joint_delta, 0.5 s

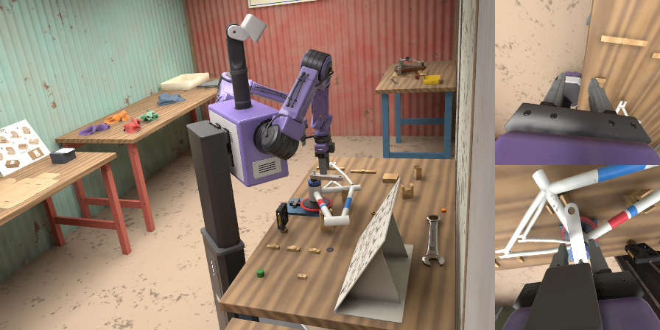R joints 143 -8 40 115 -21 -40 118, 369 1 188, 0 1 -100, -69 -72 -1, 41. L joints 136 66 23 102 -55 -77 -96, 471 420 171, 0 0 -100, 65 -76 0, 44. Torso joints 829. Base. Camera -534 -1578 933, 32 88 -35, 92 -38 -13

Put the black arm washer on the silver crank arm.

R465629532561343434228500 L502501499502499499501500 B500500500
